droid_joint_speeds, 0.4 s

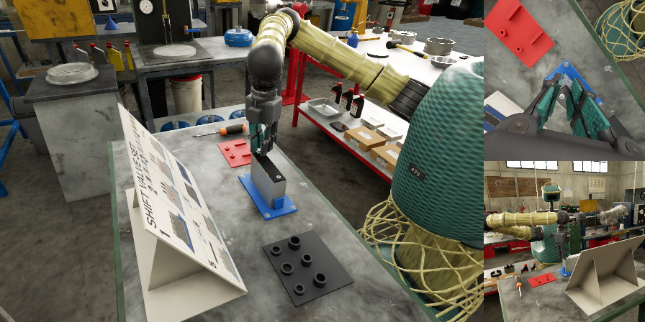R joints 119 42 77 111 -67 -91 -153, 648 -121 121, -2 -2 -100, -64 77 0, 20. Torso joints 482. Camera 876 511 554, -21 -78 -59, -97 26 1

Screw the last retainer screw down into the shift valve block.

[0.00, 0.00, 0.00, 0.00, 0.00, 0.00, 0.01, 1.00, 0.000]
